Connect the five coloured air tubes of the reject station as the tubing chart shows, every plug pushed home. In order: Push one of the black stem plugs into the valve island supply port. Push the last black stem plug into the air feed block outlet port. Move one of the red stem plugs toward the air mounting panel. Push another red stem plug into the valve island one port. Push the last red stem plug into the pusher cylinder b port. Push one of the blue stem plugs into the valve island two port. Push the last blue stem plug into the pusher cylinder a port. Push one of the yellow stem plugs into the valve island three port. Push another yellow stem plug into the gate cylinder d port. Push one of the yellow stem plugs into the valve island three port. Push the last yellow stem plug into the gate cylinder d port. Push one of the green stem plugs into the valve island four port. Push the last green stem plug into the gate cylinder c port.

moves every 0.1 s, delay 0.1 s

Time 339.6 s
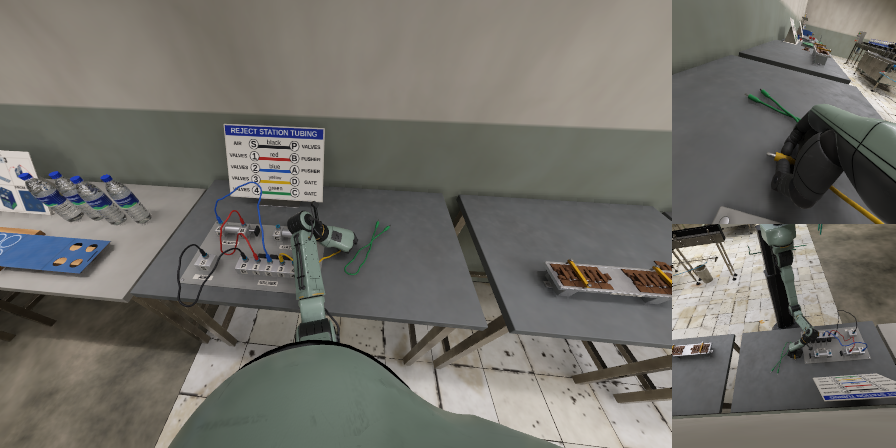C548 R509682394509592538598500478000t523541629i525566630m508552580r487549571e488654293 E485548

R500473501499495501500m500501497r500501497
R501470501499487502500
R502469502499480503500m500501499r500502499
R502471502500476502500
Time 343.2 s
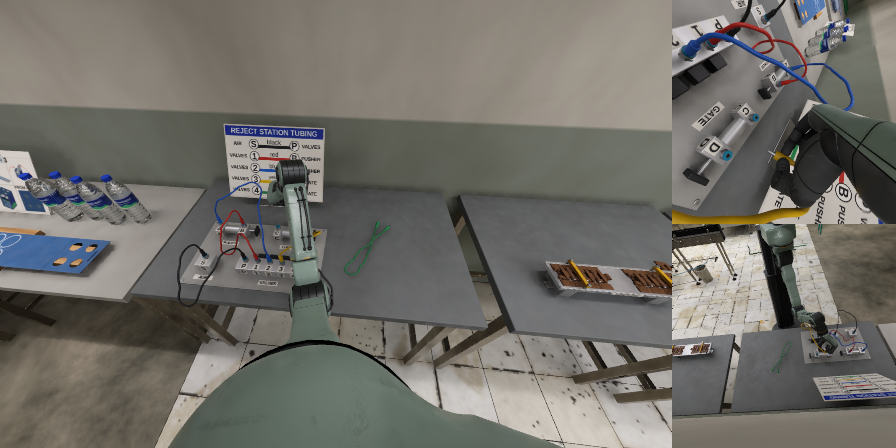C548 R459644410530581550405522522000t524542628i525565630m508555576r487552567e484640312 E485548

R500514494508475504500
R506512492509477508500
R512510489510479512500
R515506487512481514500
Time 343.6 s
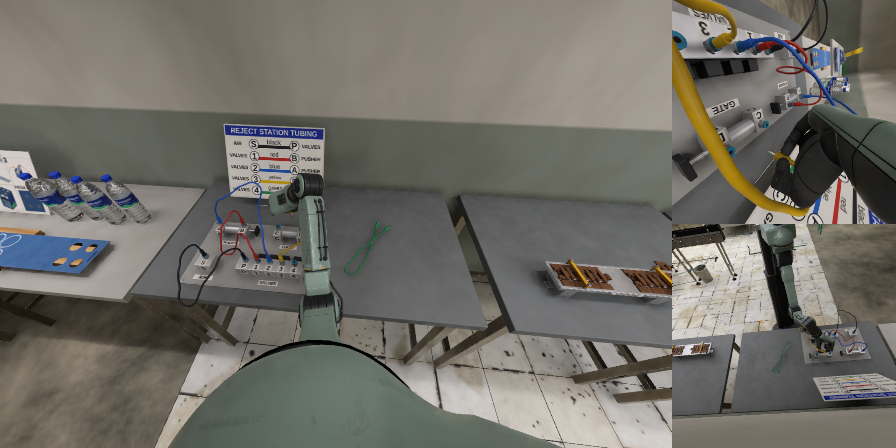C548 R458649408503574567402516487000t524542628i525565631m508555576r487552567e491646307 E485548

R517502485514483516500
R518501486516486516500
R517504489515490515500
R511512495510494510500
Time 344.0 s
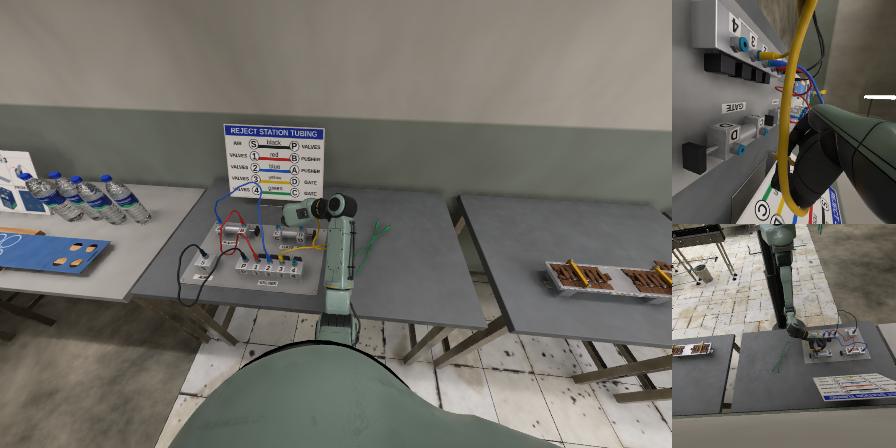C548 R463650402470555578407501463000t524542628i525565631m508555576r487552567e501653296 E485548

R504519501505498505500
R500514502t502523487i505478485
Rt501519490i504481488m500500498r500501499
R501500500500500500500t501517491i504484490m500500499
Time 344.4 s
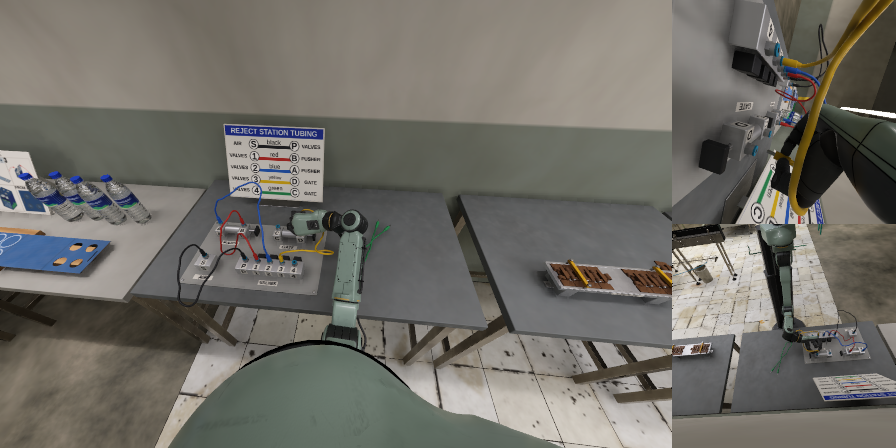C548 R465655401460544581409495458000t524542628i525565631m508555576r487552567e504656290 E485548

Rt500513494i502487493m500500499
R500500500t500512494i502488493
Rr500499501
Ri495490494m500500501
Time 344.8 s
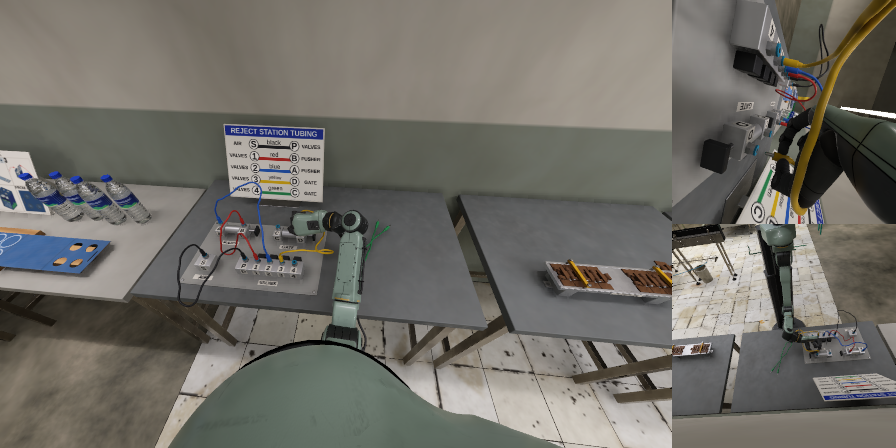C548 R465655402460543581409495458000t522541629i532564631m508555575r487553566e503656290 E485548

Rt503513494
hold
Ri498488493
hold
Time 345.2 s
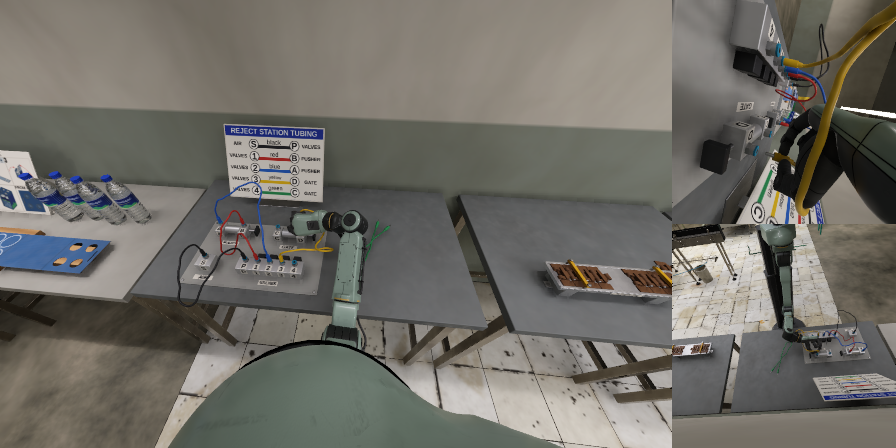C548 R465655402460544581409495458000t520541629i528564631m508555575r487552567e503656290 E485548

R500500500499499499500
R499500501494498495500
R498501502489497491500
R498503502487497489500t503515493i496488493
